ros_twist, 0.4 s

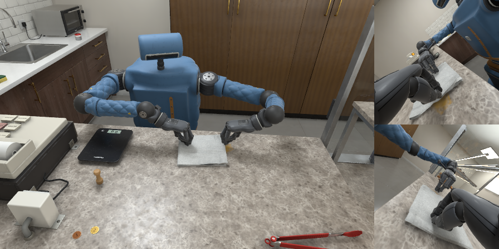R 502 177 918, 3 34 -94, 10 93 34, 0, tips 16 42 123, 24 50 125, 6 49 124, -14 43 57. L 498 346 933, 1 -34 -94, -3 94 -34, 0, tips 17 -44 123, 24 -53 125, 6 -50 124, -14 -43 56. Camera 1308 267 1552, -82 -9 -56, -11 99 0

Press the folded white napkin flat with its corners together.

right_twist: {linear: {x: 0.000, y: 0.000, z: 0.000}, angular: {x: 0.00, y: 0.00, z: 0.00}}
right_gripper: {position: 0.001}
right_thumb: {thumb_x: 0.000, thumb_y: 0.000, thumb_z: 0.000}
right_index: {index_x: 0.000, index_y: 0.000, index_z: 0.000}
right_middle: {middle_x: 0.000, middle_y: 0.000, middle_z: 0.000}
right_ring: {ring_x: 0.000, ring_y: 0.000, ring_z: 0.000}
left_twist: {linear: {x: -0.001, y: -0.001, z: 0.055}, angular: {x: 0.00, y: 0.00, z: 0.00}}
left_gripper: {position: 0.000}
left_thumb: {thumb_x: -0.001, thumb_y: 0.013, thumb_z: 0.006}
left_index: {index_x: 0.002, index_y: -0.003, index_z: 0.002}
left_middle: {middle_x: 0.000, middle_y: -0.006, middle_z: 0.003}
left_ring: {ring_x: 0.000, ring_y: 0.001, ring_z: 0.004}
